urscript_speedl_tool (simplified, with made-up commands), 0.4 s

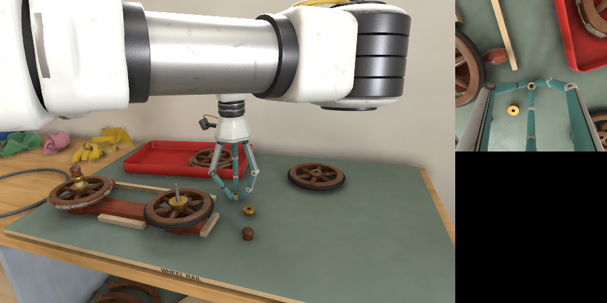R -2 386 664, 0 100 0, 89 0 45, 14, tips 0 -13 199, 13 7 198, -11 6 199. Base. Camera 415, -2 38 92, 100 6 0

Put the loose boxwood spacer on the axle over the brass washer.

speedl(in_tool([-0.006, -0.026, -0.069, 0.00, 0.00, 0.00]), a=5)
rq_move(254)
set_thumb([0.000, 0.004, -0.002])
set_index([-0.007, -0.003, -0.003])
set_middle([0.005, -0.002, -0.002])
set_base([0.000, 0.000, 0.000])
